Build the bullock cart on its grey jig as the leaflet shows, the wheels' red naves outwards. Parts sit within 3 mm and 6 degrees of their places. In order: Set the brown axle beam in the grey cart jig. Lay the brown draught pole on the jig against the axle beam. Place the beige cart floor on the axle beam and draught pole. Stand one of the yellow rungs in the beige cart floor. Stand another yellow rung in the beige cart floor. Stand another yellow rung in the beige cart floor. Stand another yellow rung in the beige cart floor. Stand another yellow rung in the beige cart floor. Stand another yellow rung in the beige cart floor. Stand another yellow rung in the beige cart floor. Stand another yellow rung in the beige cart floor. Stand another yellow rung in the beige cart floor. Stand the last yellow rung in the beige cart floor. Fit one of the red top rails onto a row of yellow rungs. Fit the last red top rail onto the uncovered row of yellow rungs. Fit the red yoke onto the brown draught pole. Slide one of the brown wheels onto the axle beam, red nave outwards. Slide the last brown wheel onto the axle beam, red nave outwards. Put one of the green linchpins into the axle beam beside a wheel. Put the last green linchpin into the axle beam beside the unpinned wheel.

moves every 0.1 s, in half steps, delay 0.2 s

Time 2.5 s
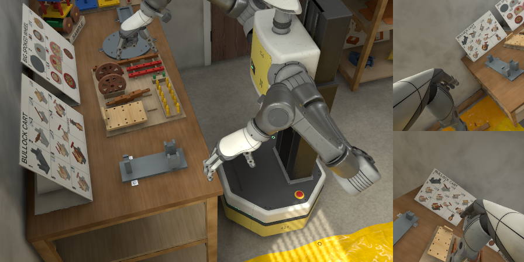C548 R451706513500600500403500475074t509490633i517612634m507547581r490544571e473682603 L526725413501600501597499525104t509510633i525388635m507387635r489387631e615735417

B461545552
B465542547
B471536540
B477529533
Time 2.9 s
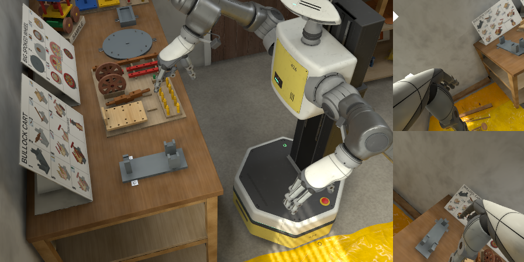C548 R483706479500600500408500460074t509490633i517612634m507547581r490544571e491682572 L573725392500600501592499540104t509510633i525388635m507387635r489387631e659735409

B483521525
B489513515
B495506507
hold
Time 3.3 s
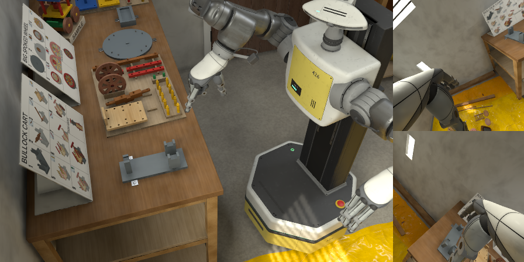C548 R500706463500600501412500453074t509490633i517612634m507547581r490544571e501682557 L597725384500600501588499547104t509510633i525388635m507387635r489387631e681734408

hold
hold
hold
hold
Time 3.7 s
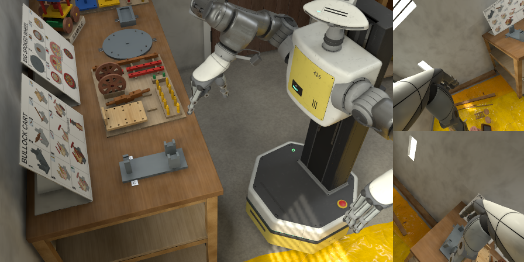C548 R500707463500600500412500453074t509490633i517612634m507547581r490544571e502682556 L597725384501600501588499547104t509510633i525388635m507387635r489387631e682735408

hold
hold
hold
hold
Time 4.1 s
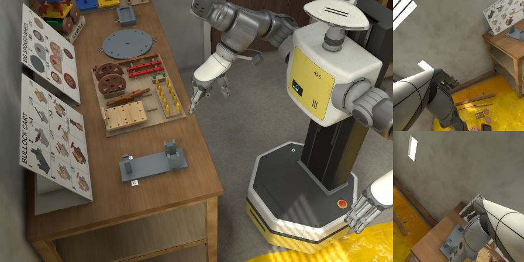C548 R501706463500600500412500453074t509490633i517612634m507547581r490544571e502682556 L597725384500600501588499547104t509510633i525388635m507387635r489387631e682735408

hold
hold
hold
R503498503
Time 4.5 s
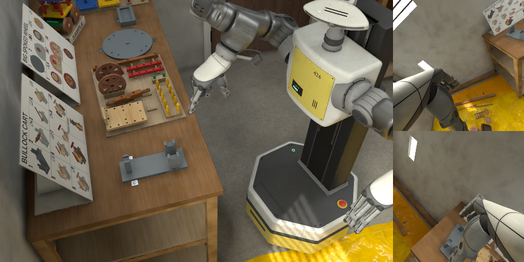C548 R501706463500600500412500453074t509490633i517612634m507547581r490544571e502682556 L597725384500600501588499547104t509510633i525388635m507387635r489387631e682735408

R506502499497500497500
R512506492492502492500e498504496
R518510487489502485500e497504499
R529514481484504479500e496506500
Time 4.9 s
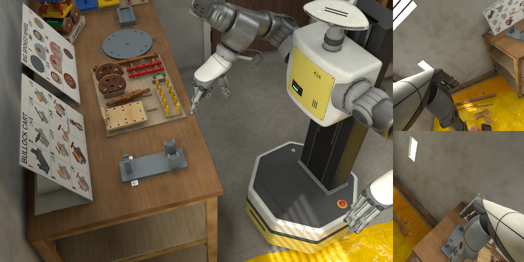C548 R502707462502600498411501453074t509490633i517612634m507547581r490544571e502682556 L597725384500600501588499547104t509510633i525388635m507387635r489387631e682735408

R537518475479506472500e493510499
R548520470475510463500e491514500
R555518467473514453500e490516502
R563514463470518443500e488516503
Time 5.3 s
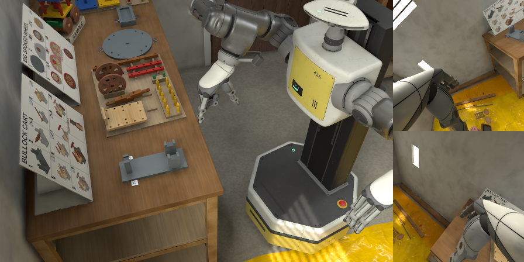C548 R510711456521596484411512457074t509490633i517612634m507547581r490544571e500684556 L597725384500600501588499547104t509510633i525388635m507387635r489387631e682735408

R567508464471524434500e486518504
R569500463472532423500e483520505
R564490461474538411500e482522508
R555476460476546401500e482524508
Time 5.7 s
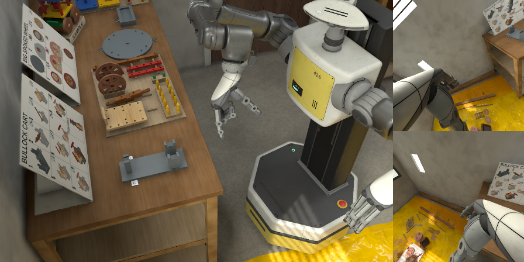C548 R527712444560567455420551468074t509490633i517612634m507547581r490544571e498687558 L597725384500600501588499547104t509510633i525388635m507387635r489387631e682735408

R541460460481554393500e483524510
R523444457486558384500e484522507
R499430454490562373500e486518508
R472420456493568365500e489514509
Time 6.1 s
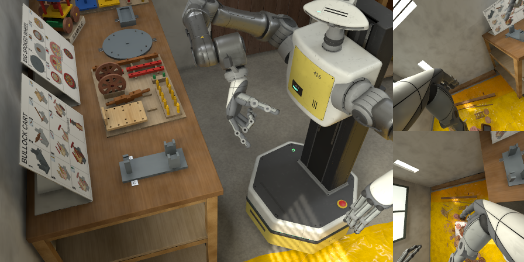C548 R535703435567514427461590482074t509490633i517612634m507547581r490544571e495690560 L597725384500600501588499547104t509510633i525388635m507387635r489387631e682735408

R441418461496572359500e491512509
R412428465498572354500e491510509
R385452472499574350500e491510509
R362480485500576347500
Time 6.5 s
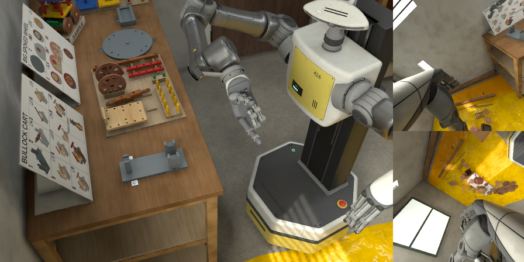C548 R522685424509469405548585477074t509490633i517612634m507547581r490544571e494691562 L597725384500600501588499547104t509510633i525388635m507387635r489387631e682735408

R349506499498576343500
R345526516494580345500
R353546533489584352500
R360562549485588358500e500498504
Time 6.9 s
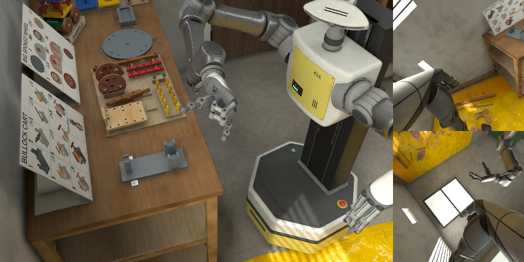C548 R488686423437504422578503438074t509490633i517612634m507547581r490544571e493691564 L597725384500600501588499547104t509510633i525388635m507387635r489387631e682735408

R364578569481594368500e503492507
R360588598478602381500e504486514
R349596633476612397500e500488524
R340600667475620410500e499488531
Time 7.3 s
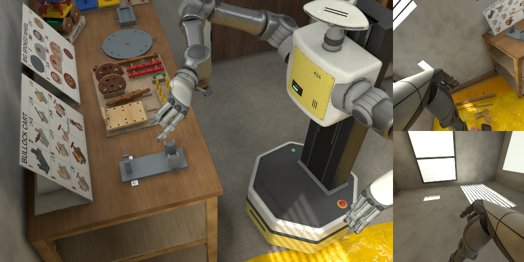C548 R458705438434566464496449414074t509490633i517612634m507547581r490544571e493689568 L597725384500600501588499547104t509510633i525388635m507387635r489387631e682735408

R343596699475624428500e497488538
R362588717477626443500e496490541
R389578727480626456500e497492538
R419568722484618468500e500492535
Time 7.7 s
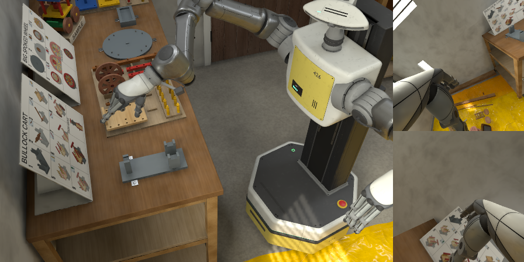C548 R424730484467594496408467479074t509490633i517612634m507547581r490544571e491688578 L597725384500600501588499547104t509510633i525388635m507387635r489387631e682735408

R445558711489610476500e500494530
R466546695493602484500e499498527
R487536677497592488500e499498522
R499528656501582493500e499500518
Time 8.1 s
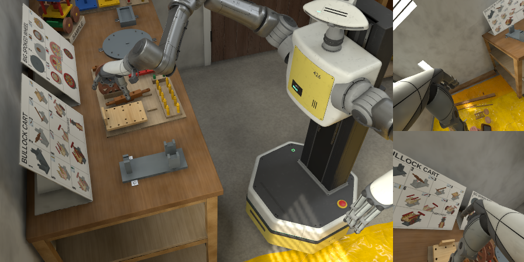C548 R415741522483598504413483546074t509490633i517612634m507547581r490544571e491686587 L597725384500600501588499547104t509510633i525388635m507387635r489387631e682735408

R508520630504570494500e499502513
R511514609506556495500e498502510
R513510584507544497500e498504505
R512506561505532498500e499504503
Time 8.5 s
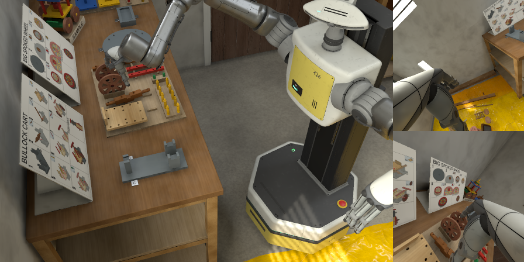C548 R416746550491599510445486583074t509490633i517612634m507547581r490544571e491686593 L597725384500600501588499547104t509510633i525388635m507387635r489387631e682735408

R508502538504520498500
R504500520502510499500
hold
hold
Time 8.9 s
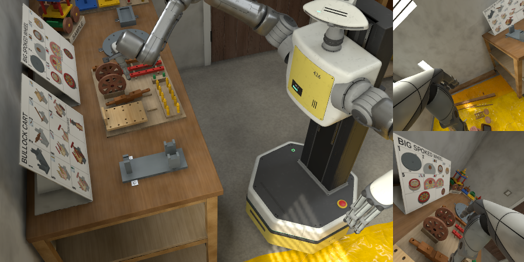C548 R418747559494599514459485590074t509490633i517612634m507547581r490544571e491686595 L597725384500600501588499547104t509510633i525388635m507387635r489387631e682735408

hold
hold
hold
R502498504
